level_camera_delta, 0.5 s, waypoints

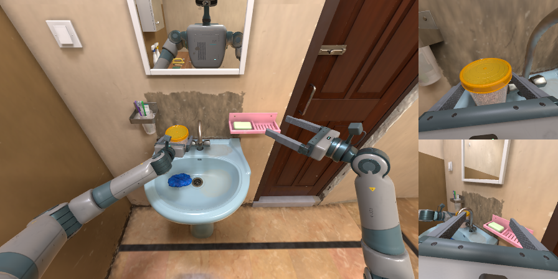R 260 339 472, -65 7 75, 76 4 65, 128. L -165 545 648, 10 28 95, 99 0 -10, 128. Camera 1450, 0 65 76, 100 0 0

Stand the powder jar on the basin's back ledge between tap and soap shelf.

R501500500500500500500 L500500501499500500496
